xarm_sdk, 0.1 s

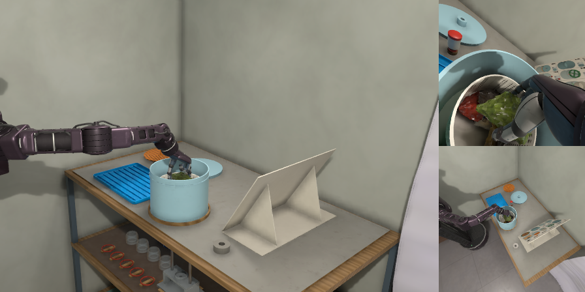R 579 -428 151, -6 2 -100, 94 -34 -7, 46, tips 13 -1 104, 13 79 106, 6 37 57, -8 35 50, -18 34 45. Base. Camera -495 -1524 835, 72 61 -34, 66 -75 4
arm.set_servo_cartesian([578.8, -427.9, 151.4, -176.2, 0.2, 70.0])
arm.set_gripper_position(490)
arm.move_thumb(13.2, -1.1, 104.2)
arm.move_index(12.8, 78.9, 105.7)
arm.move_middle(5.7, 37.0, 56.5)
arm.move_ring(-8.1, 34.7, 50.3)
arm.move_little(-17.9, 34.1, 45.4)
base.move(0.0, 0.0, 0.0)

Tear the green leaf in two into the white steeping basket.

arm.set_servo_cartesian([581.6, -429.1, 112.5, -174.1, 0.1, 70.0])
arm.set_gripper_position(333)
arm.move_thumb(13.5, 3.4, 105.6)
arm.move_index(12.2, 73.4, 105.9)
arm.move_middle(5.6, 37.0, 56.4)
arm.move_ring(-8.1, 34.8, 50.3)
arm.move_little(-17.8, 34.1, 45.3)
base.move(0.0, 0.2, 0.0)
